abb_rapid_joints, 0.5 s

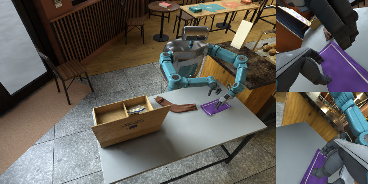R joints 100 16 -88 91 100 -55 -20, 482 69 108, -1 1 -100, -2 100 1, 60, tips 15 9 124, 21 84 125, 4 84 125. L joints 103 31 -104 77 121 -48 -49, 582 87 44, 0 0 -100, -14 99 0, 54, tips 15 -12 124, 21 -81 125, 4 -81 125. Torso joints 197. Base. Camera 1238 -887 1162, -67 22 -70, 33 94 -2
T_ROB_R: MoveAbsJ [100.3,16.3,-88.4,90.8,100.0,-55.3,-20.2], vmax, fine, tool0;
T_ROB_R: g_MoveTo 59.9;
T_ROB_R: Set_thumb [15.1,9.1,124.3];
T_ROB_R: Set_index [21.3,83.7,125.4];
T_ROB_R: Set_middle [3.8,84.2,125.0];
T_ROB_L: MoveAbsJ [103.0,30.5,-104.3,77.3,121.5,-48.0,-49.4], vmax, fine, tool0;
T_ROB_L: g_MoveTo 53.8;
T_ROB_L: Set_thumb [15.1,-12.3,124.2];
T_ROB_L: Set_index [20.9,-80.8,125.1];
T_ROB_L: Set_middle [3.7,-81.3,125.0];
Set_torso [196.8];
Set_base [0.0,0.0,0.0];

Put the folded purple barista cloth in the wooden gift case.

T_ROB_R: MoveAbsJ [99.5,14.5,-87.6,87.7,101.7,-57.0,-25.6], vmax, fine, tool0;
T_ROB_R: g_MoveTo 60.0;
T_ROB_R: Set_thumb [15.1,9.0,124.3];
T_ROB_R: Set_index [21.3,83.9,125.4];
T_ROB_R: Set_middle [3.9,83.9,125.0];
T_ROB_L: MoveAbsJ [99.2,27.7,-102.9,72.1,122.0,-49.5,-55.9], vmax, fine, tool0;
T_ROB_L: g_MoveTo 53.6;
T_ROB_L: Set_thumb [15.1,-12.7,124.2];
T_ROB_L: Set_index [20.9,-81.0,125.1];
T_ROB_L: Set_middle [3.8,-81.4,125.0];
Set_base [0.0,-0.1,0.0];
